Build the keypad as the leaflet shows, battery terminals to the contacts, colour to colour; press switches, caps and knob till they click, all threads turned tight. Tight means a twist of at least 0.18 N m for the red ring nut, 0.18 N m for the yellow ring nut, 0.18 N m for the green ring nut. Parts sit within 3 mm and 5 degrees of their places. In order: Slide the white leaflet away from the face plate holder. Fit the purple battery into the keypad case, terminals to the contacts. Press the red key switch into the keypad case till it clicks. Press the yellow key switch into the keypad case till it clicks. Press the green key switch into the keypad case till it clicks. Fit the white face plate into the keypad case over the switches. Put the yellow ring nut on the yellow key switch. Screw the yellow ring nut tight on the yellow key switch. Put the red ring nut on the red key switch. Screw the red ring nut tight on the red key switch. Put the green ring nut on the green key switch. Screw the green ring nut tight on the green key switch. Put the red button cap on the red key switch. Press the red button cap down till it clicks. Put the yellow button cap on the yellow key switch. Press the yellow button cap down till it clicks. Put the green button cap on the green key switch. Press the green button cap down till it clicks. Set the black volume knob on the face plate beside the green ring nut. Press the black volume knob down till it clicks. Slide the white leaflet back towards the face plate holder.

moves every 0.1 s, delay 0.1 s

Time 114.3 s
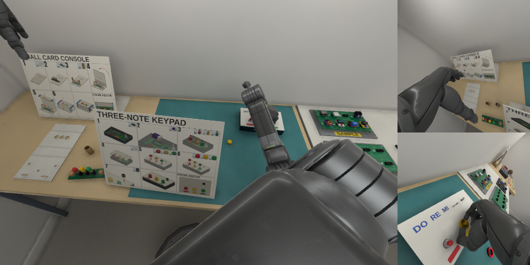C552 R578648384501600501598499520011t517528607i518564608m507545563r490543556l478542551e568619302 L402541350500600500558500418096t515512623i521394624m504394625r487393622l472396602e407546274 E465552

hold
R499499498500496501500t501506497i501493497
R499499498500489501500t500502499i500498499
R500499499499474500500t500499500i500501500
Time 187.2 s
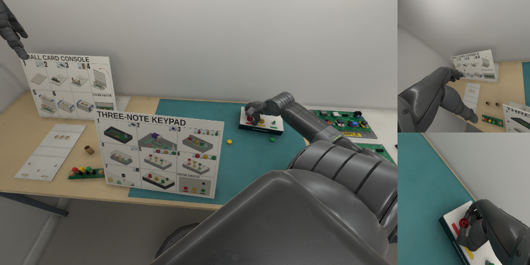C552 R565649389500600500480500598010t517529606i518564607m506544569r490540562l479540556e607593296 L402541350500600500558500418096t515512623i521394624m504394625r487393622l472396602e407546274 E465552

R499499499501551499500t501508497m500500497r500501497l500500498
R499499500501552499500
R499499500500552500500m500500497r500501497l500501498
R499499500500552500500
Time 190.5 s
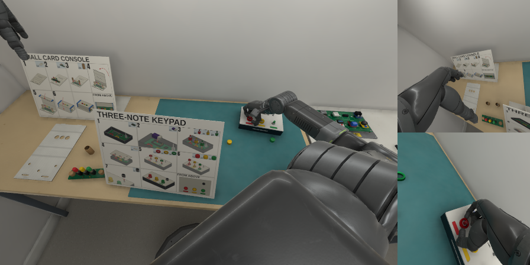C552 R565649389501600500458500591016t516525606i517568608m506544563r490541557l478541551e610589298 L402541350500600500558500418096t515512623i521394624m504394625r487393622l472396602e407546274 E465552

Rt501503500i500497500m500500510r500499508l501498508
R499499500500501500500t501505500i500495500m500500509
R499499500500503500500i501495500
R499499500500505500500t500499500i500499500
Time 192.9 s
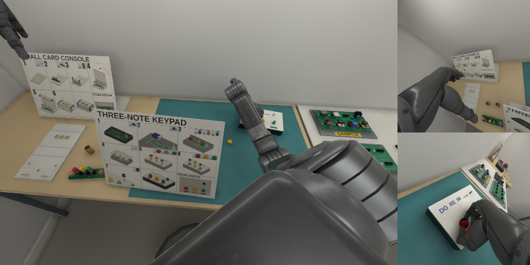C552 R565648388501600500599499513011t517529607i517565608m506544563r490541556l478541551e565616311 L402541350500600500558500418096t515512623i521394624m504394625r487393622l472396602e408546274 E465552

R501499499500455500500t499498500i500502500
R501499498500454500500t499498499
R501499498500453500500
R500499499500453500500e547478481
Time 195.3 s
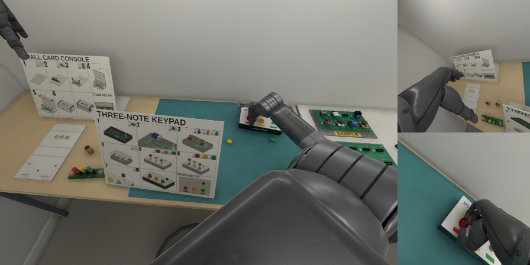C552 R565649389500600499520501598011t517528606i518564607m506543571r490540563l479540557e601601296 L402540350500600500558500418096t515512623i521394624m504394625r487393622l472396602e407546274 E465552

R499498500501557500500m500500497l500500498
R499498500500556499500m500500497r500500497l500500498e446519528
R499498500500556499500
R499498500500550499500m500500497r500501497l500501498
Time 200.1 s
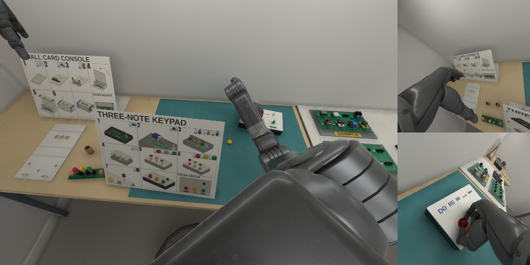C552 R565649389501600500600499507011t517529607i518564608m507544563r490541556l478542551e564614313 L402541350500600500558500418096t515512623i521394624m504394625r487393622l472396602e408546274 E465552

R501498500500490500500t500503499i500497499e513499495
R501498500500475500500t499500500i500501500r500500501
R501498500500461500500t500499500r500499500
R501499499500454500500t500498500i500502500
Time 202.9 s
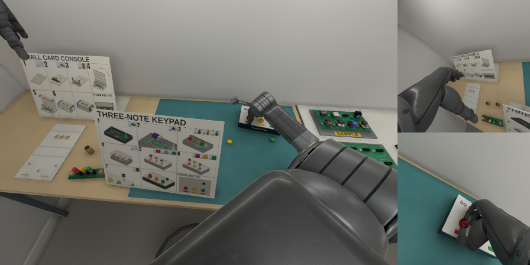C552 R565649390500600500532500595011t517528606i518565607m507543571r490540563l479539557e598603299 L402541350500600500558500418096t515512623i521394624m504394625r487393622l472396602e407546274 E465552

R499498499500556500500m500500497r500500497l500500498
R499498499500555500500m500500497r500500497l501501498
R499498499500548500500
R499498499500538500500m500500497r500501497l500501498e465499524
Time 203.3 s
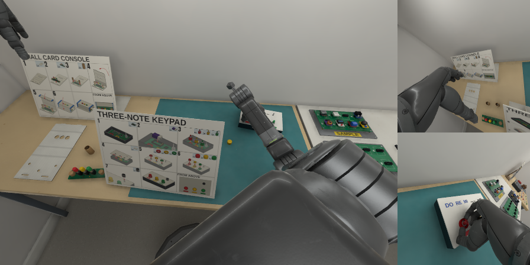C552 R564649390500600501594500534011t517529606i518565608m507544567r490540559l479540554e575614308 L402541351500600500558500418096t515512623i521394624m504394625r487393622l472396602e408546274 E465552

R500498499499522500500
R500498499499508500500
Rm500501498r499501499l500501499
hold
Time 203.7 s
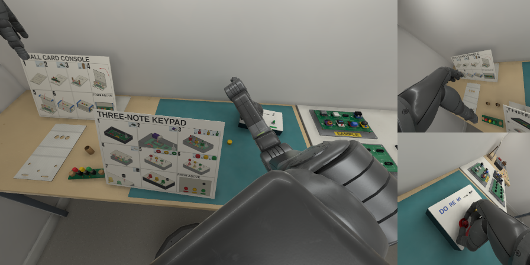C552 R564649389500600500600500507011t517529606i518565608m507544564r490541557l479541552e566613314 L402541350500600500558500418096t515512623i521394624m504394625r487393622l472396602e408546274 E465552

Rt501506498i501494498r500501499
R500498499500496500500t500502499i500497499m500500501r501500500
R500498499500491500500t500499500i500501500m500499501l500499501
R501498500500477500500m500499501
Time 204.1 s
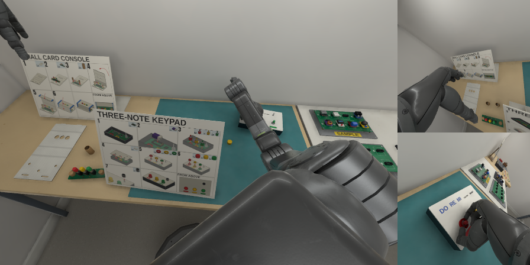C552 R564649389500600500599500511011t517529607i517565608m507544564r491541557l478542552e566613314 L402541350500600500558500418096t515512623i521394624m504394625r487393622l472396602e408546274 E465552

R501498500500463500500t500498500i500502500
R501498499500456500500t500497500i500502500e545493476
R501499498500453500500t499498500
R501499499500453500500
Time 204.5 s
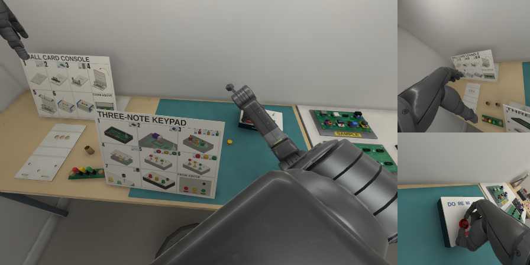C552 R565648390500600500580500559015t517526607i517567608m507544564r491541557l478541552e579613307 L402541350500600500558500418096t515512623i521394624m504394625r487393622l472396602e408546274 E465552

R500499500500453500500m500500502r499499502l501500501
R499499500500453501500i500501500m500500503
R499498499500453501500l500500501e541466490
R500498499500454501500r500500501l500499501
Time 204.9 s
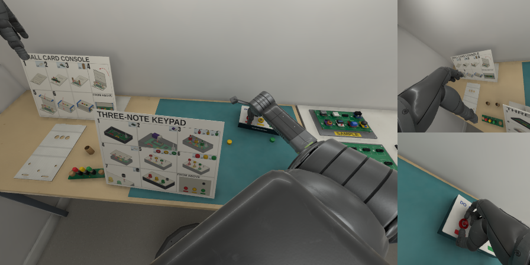C552 R564649390501600499525500597016t517525607i517568608m507543566r490540559l479541553e597604299 L402541351500600500558500418096t515512623i521394624m504394625r487393622l472396602e407546274 E465552

R500499500500455501500m500500501r500500501
R500499500501462501500m500500503r500500502l500500502
R500498500501473500500l501500502
R500498500500485500500r500500502
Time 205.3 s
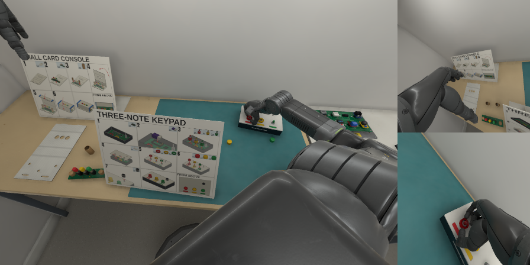C552 R564649390501600500467500594016t517525607i517568608m507543569r490540560l478540555e609588300 L402541350500600500558500418096t515512623i521394624m504394625r487393622l472396602e407546274 E465552

R500499500500494500500m500500501r500500502l501500501
R500499499m500500503r500500502l500500502
Rr500500502
Rt501503500i500498500m500500504r500500504l500499503
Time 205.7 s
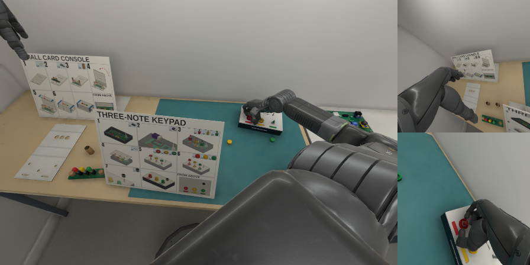C552 R564649391501600500458500591016t517525607i517568608m507543572r490540563l479540557e611584301 L402541350500600500558500418096t515512623i521394624m504394625r487393622l472396602e407546274 E465552

R500498499500501501500t501505500i500495500
R500498500500502500500
R500499500500505500500t500499500i501495500
R500499499500510500500t500501499i500498499m500500499
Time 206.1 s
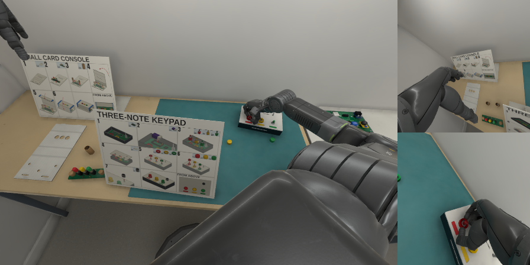C552 R564648391500600500459500591012t517528607i517565608m507543575r490540566l479539560e611584301 L402541350500600500558500418096t515512623i521394624m504394625r487393622l472396602e407546274 E465552

R500499498500524500500t500505497i501496497m500500497r500500497l501501498
R500499498500540500500t501508496i501494496
R500498499501550500500t501507497i501494497m500500497r500500497l501500497
R500498499501555500500t501508498i501493498m500500497r500500497l500500498
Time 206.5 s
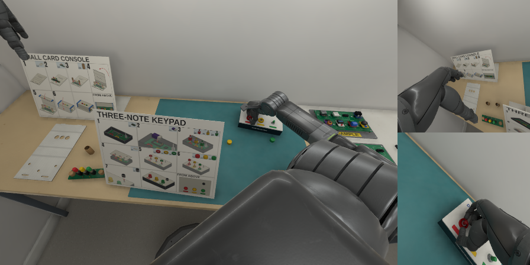C552 R565649390500600499501501600011t517528606i518564607m507543572r490540564l479540558e607593298 L402541350500600500558500418096t515512623i521394624m504394625r487393622l472396602e407546274 E465552

R499498499501556499500m500500497r500500497l500500498
R499498499500556499500t501508497m500500497r500500497l500500498e450529522
R499498500500556500500i501493497m500500497r500500497l501501498
R499498500500555500500
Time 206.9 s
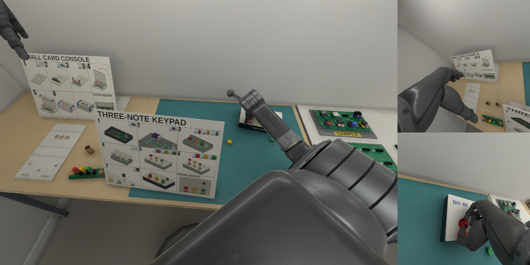C552 R565649390500600500573500569011t517528607i518564608m507543568r490540560l479540555e588609303 L402541351500600500558500418096t515512623i521394624m504394625r487393622l472396602e408546274 E465552

R499498499500549500500m500500497r500501497l500501498
R499498499499539499500
R500498499499524499500
Rm500501498r499501499l500501498
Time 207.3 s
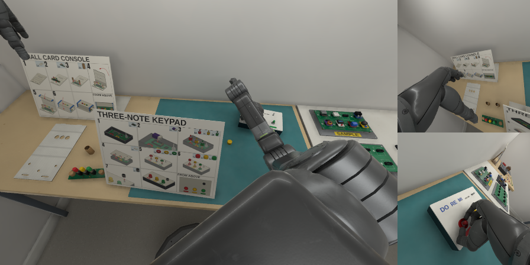C552 R564649390500600500599500511010t517529607i518564608m507543565r491541557l479541553e568614313 L402541351500600500558500418096t515512623i521394624m504394625r487393622l472396602e408546274 E465552

hold
hold
R500498499500496500500t501506497i501494497r500501499
R501498499500489500500t500503499i500497499e513499495
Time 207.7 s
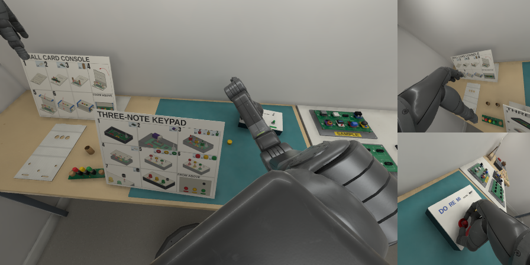C552 R564649390501600500600499508011t517529607i518564608m507544563r490542557l478542551e566613314 L402541350500600500558500418096t515512623i521394624m504394625r487393622l472396602e408546274 E465552

R501498500500473500500t500499500i500501500r500499500
R502498500500458500500r500499501l500500501
R502498499500450500500t500498500i500502500e551490474
R501499499499447500500t499498500i500502500
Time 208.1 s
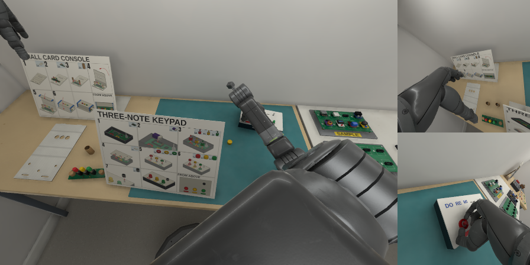C552 R565648390501600501587499549013t518527607i517566608m507544563r490541557l478542551e576613309 L402541350500600500558500418096t515512623i521394624m504394625r487393622l472396602e408546274 E465552

R500499499499447500500
R500499500500448501500t499498500
R499499500500447501500i500501500e546463487
R499499499500447500500
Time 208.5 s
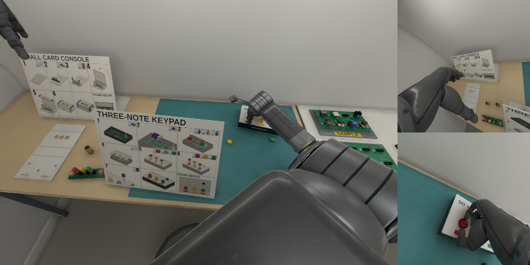C552 R565648391500600500529500596016t517525607i517567608m507544563r490541557l478542552e596604300 L402540351500600500558500418096t515512623i521394624m504394625r487393622l472396602e407546274 E465552

R499499499500451500500
R499499499500454501500
R499499500500458501500t500501499
R500499500500463501500i499501500e506472517
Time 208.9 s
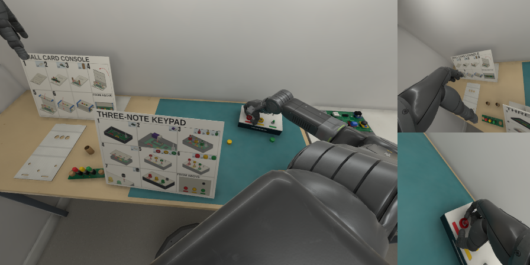C552 R564648391501600500461501592017t516524607i517568608m507544563r490541557l478542552e610586301 L402541350500600500558500418096t515512623i521394624m504394625r487393622l472396602e407546274 E465552

R500498500500471501500t500501500
R499498499501478501500
R499498499501486500500
Rm500499504r500500502l500500501
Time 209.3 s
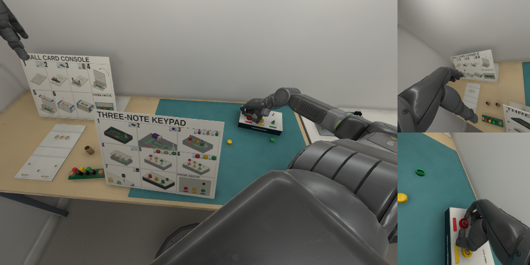C552 R564649391500600500431500573017t517525607i517569608m507544563r490541557l478542552e611579306 L402541350500600500558500418096t515512623i521394624m504394625r487393622l472396602e407546274 E465552

Rm500499506r500500503l500500502
Rm500499507r500499503l501498504
Rt501502499i500498500m499500508r500499507l501497507
R500499499500501500500t501505499i501495500
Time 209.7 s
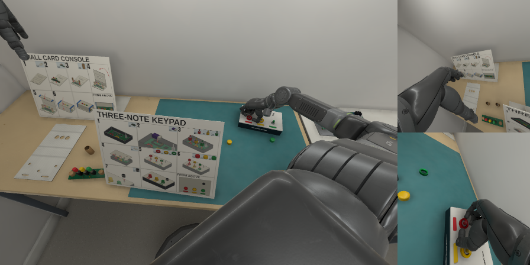C552 R564648391500600501428500569016t517525607i517569608m507543570r490540560l478540555e611579307 L402541350500600500558500418096t515512623i521394624m504394625r487393622l472396602e407546274 E465552

Rt501505500
R499498499500501500500i500495500
R499498499500502500500t500501499i500496498
R500499499500504500500t501512494i502487493m500500497r500501498l500501498
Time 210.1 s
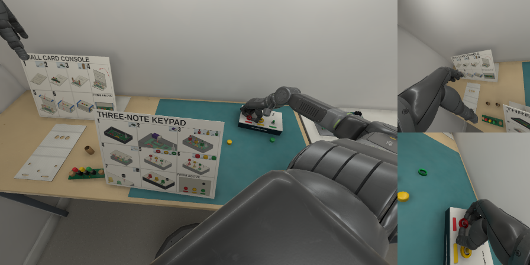C552 R564648391500600500429500570011t517528607i517565608m506543574r490540566l479539560e611579307 L402541350500600500558500418096t515512623i521394624m504394625r487393622l472396602e407546274 E465552

R500499499500506500500t502521488i504480487r500500497l501500497
R500498498500513500500t503524487i505478486m501500497r500500497l501501497
R500499498500520500500t503525487i505476486m501500497r500500497l501501497
R499499498500523500500t503525486i504476485m500500497r500500497
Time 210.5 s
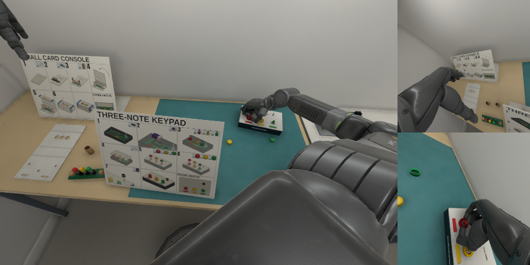C552 R564649391500600500440500580010t517529606i518565608m506543571r490540563l479540557e612578306 L402541350500600500558500418096t515512623i521394624m504394625r487393622l472396602e407546274 E465552

R500499498500524500500m500500497r500500497l500500498
R500499498500525500500m500500497r500500497l500500498
R500499499501525500500
R500499499501525500500m500500497r500501497l500501498
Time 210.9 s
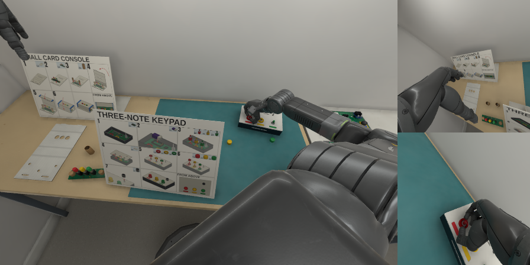C552 R565648391500600500470500595010t517529607i518565608m507543567r490540559l479540554e612581303 L402541350500600500558500418096t515512623i521394624m504394625r487393622l472396602e407546274 E465552

R500499499501525500500
R500499499500524500500
R500499499500524500500m500501498r500501499l500501499
R500499499500524500500
